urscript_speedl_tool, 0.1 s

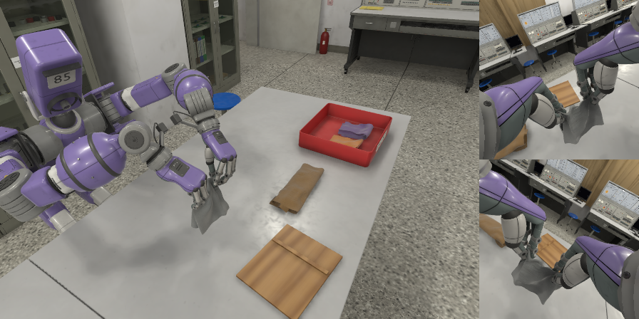R -127 540 585, 10 99 13, 91 -4 -41, 0, tips 16 36 125, 22 50 125, 4 51 126, -13 47 122. L -85 540 651, -15 96 -23, -76 3 65, 0, tips 12 -39 124, 22 -50 126, 4 -50 126, -13 -46 122. Base. Camera 1543, -2 59 81, 100 4 0

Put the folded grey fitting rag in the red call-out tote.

speedl(in_tool([0.000, 0.000, 0.000, 0.00, 0.00, 0.00]), a=5) # right
rq_move(255) # right
set_thumb([0.000, 0.000, 0.000]) # right
set_index([0.000, 0.000, 0.000]) # right
set_middle([0.000, 0.000, 0.000]) # right
set_ring([0.000, 0.000, 0.000]) # right
speedl(in_tool([0.000, 0.000, 0.000, 0.00, 0.00, 0.00]), a=5) # left
rq_move(255) # left
set_thumb([0.000, 0.000, 0.000]) # left
set_index([0.000, 0.000, 0.000]) # left
set_middle([0.000, 0.000, 0.000]) # left
set_ring([0.000, 0.000, 0.000]) # left
set_base([0.013, 0.109, -0.01])
